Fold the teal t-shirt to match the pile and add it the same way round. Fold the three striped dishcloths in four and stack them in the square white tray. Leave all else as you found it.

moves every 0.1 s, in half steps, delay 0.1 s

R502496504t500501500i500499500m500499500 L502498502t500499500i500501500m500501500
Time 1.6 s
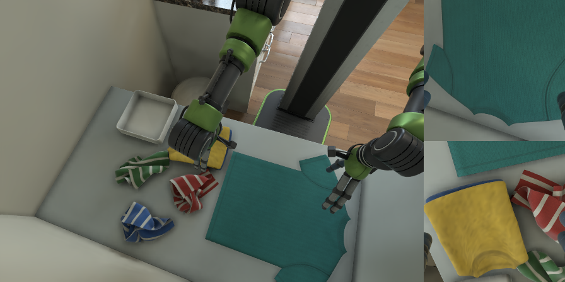C568 R491668311500600500457500410126t500425646i512574647m488574647e525582365 L578667279470588463535546581126t500575645i512426647m488426647e641610354

R502498502500502500500t500509500i500491500m500491500 L500498502500502500500t500491500i500509500m500509500
R502500502498504502500t500512500i500488500m500488500 L500500504498506500500t500488500i500512500m500512500
R502502498496510504500t500511499i500489499m500489499 L498502506496512498500t500489500i500511500m500511500
R504506496494516506500t500510499i500490499m500490499 L496504508494520496500t500489500i500511500m500511500
R504508494492526508500t500511500i500489500m500489500 L497504512492530494500t500489500i500511500m500511500
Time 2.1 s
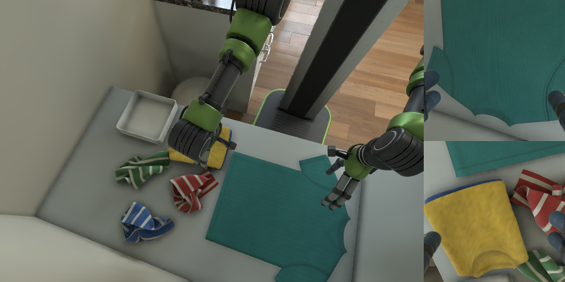C568 R491668311499600500455499410108t500437646i512562647m488562647e525582365 L577668279469588463537547580109t500564646i512438647m488438647e641610354

R504510494491532511500t500512500i500489500m500489500 L495506516490538493500t500489500i500511500m500511500
R506512494489538513500t500510501i500493501m500493501 L495506518489544491500t500497500i500502500m500502500
R506512494489542513500t500503500i500497500m500497500 L493508520489546489500t500486500i500510500m500510500
R506510494489544511500t500507500i500494500m500494500 L495508522489548487500t500499500i500501500m500501500
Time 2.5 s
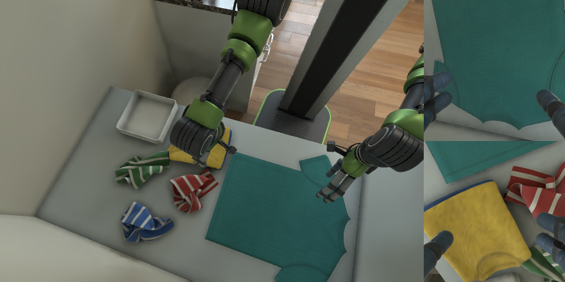C568 R491670309494600496443493418083t500450646i512550647m488550647e526585368 L576669281465587465552549570086t500552646i512449647m488449647e641610356

R508508494488544509500t500517498i500486499m500486499 L497508524491548486500t500486499i500511500m500511500
R510508495490544507500t500505500i500496500m500496500 L499508524491550486500t500502500i500500499m500500499
R512506497490544507500t500494500i500504500m500504500 L500508526493550486500i500499500m500499500
R514506501492544504500 L502510526493550484500t500506500
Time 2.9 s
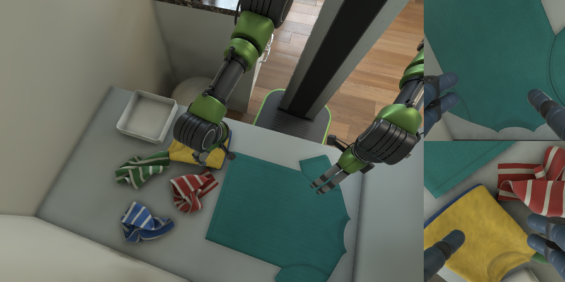C568 R491672308487599493426485435061t500462645i512540646m488540646e528590372 L575670284463588470572548551070t500543646i512456647m488456647e641610357

R514504501492546504500 L504510528495548482500i500498500m500498500
R516504503492546502500 L508510528495548482500
R518502503492546500500 L510508527497548482500
R520502507494546498500 L512508527497548482500
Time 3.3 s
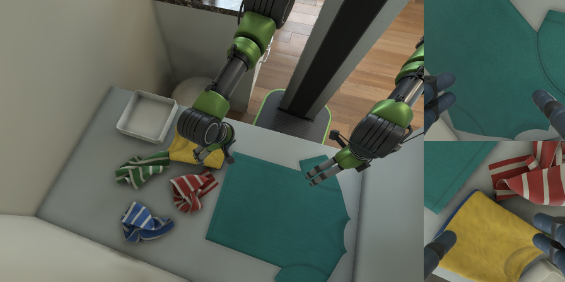C568 R493673307483598492413481455078t500452646i512547647m488547647e531594376 L575672289464590477586542529079t500548646i512453647m488453647e641611359

R522500507494546496500 L512508527497548480500
R525500509496546494500 L514508527499548478500
R529498508496546492500 L518506527499548478500
R531496508498546492500 L520506527501548476500
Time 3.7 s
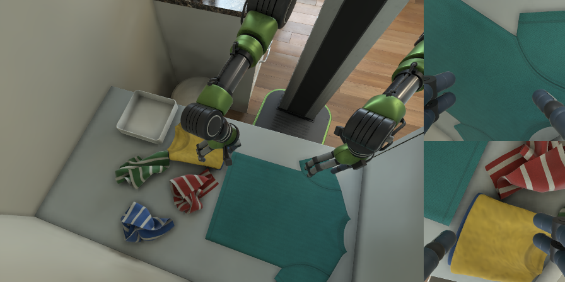C568 R496673308482598494404481478079t500452645i512547647m488547647e533598381 L577673293468593485594533505079t500549646i512452647m488452647e641611361

R533496510497544490500 L522506527501548476500
R535494510497544488500 L523504525501546476500
R537494512497544486500 L525504525502546474500
R539490512499544486500 L527502524502546474500
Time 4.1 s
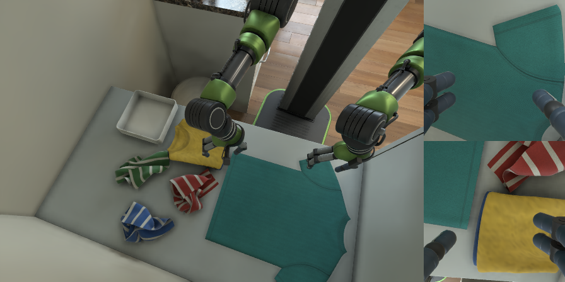C568 R501673309486599497401486502079t500452645i512547647m488547647e536601385 L580674297477597492596521480079t500549646i512452647m488452647e641612362

R541490514501544484500 L529500522502544472500
R539488512501542484500 L529498520502540474500
R537490510501536484500 L527496518503536476500
R531490508499528486500 L523496515503528480500
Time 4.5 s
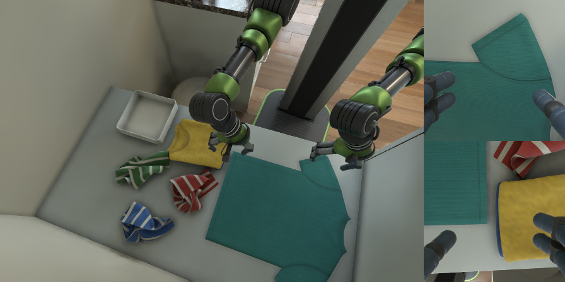C568 R507672311493600499404494526079t500452645i512547647m488547647e538604389 L585675300490599498590508458079t500549646i512452647m488452647e641612364

R522492507499520490500 L517498511503520486500
R516494505500512494500 L510498505501512490500
hold
L504498502500504498500
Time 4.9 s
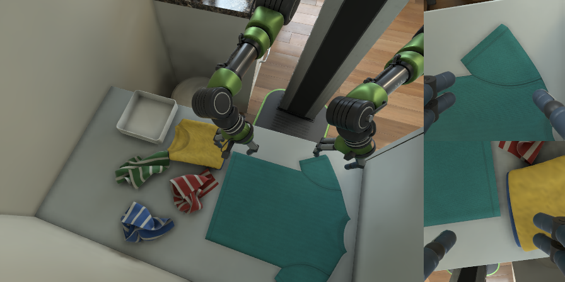C568 R510671312499600500408499538079t500452645i512547647m488547647e540606392 L588675302499600500584501446079t500549646i512452647m488452647e642612365

hold
hold
hold
hold
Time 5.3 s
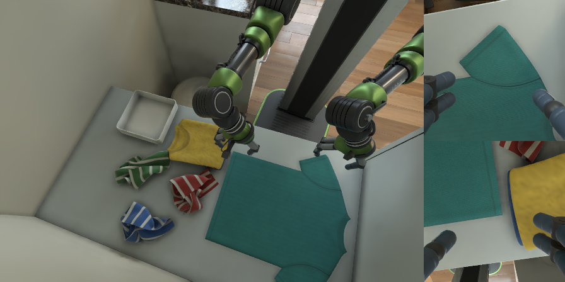C568 R511671312500600500408500539079t500452645i512547647m488547647e540606393 L588674302500600500583500445079t500549646i512452647m488452647e642612365

hold
R502498502
R502496504 L502498504
hold
hold
R502498502
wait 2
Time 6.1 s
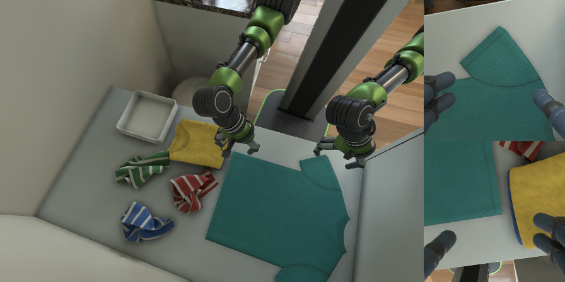C568 R511670312500600500408500539079t500452645i512547647m488547647e540606393 L588674303500600500583500445079t500549646i512452647m488452647e642612365

R502500502500506500500t500505500i500495500m500495500 L504500502500502500500t500496500i500505500m500505500
R504500502500512500500t500512500i500488500m500488500 L504500502500506500500t500489500i500512500m500512500
R506500504500522500500t500512500i500488500m500488500 L506498506500512500500t500489500i500512500m500512500
R506500504500532500500t500512500i500488500m500488500 L506498508500520500500t500488500i500512500m500512500
R508502504500540500500t500512500i500488500m500488500 L509498510500526500500t500488500i500512500m500512500
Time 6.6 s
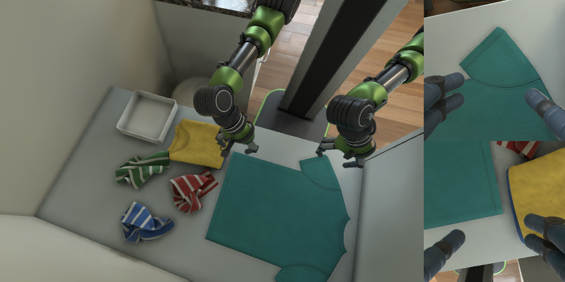C568 R511671312500600500411500545057t500462646i512537647m488537647e541607394 L588674303500600500581500442059t500539646i512463647m488463647e642612366

R508502504500546500500t500504499i500497499m500497499 L509498512500530500500t500496499i500503499m500503499
R510504505498550500500t500514497i500489498m500489498 L511498511500530500500t500486497i500511498m500511498
R508504506498550500500t500502500i500498500m500498500 L511500511500530500500t500497500i500502500m500502500
R510504505498552500500t500512497i500490498m500490498 L511500511500530500500t500487496i500510498m500510498
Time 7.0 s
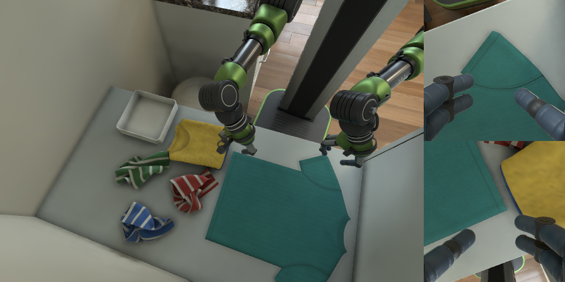C568 R512671313500600500424500565035t500475644i512527646m488527646e543609397 L590674304500600500572500430036t500526644i512473646m488473646e646613368

R508502504500550500500t500497501i500500501m500500501 L511500511500532500500t500502501i500500501m500500501
R510504503500550500500 L511498511500532500500
R508502504500550500500 L511498511500532502500
R510504505498552500500 L511500511500532502500
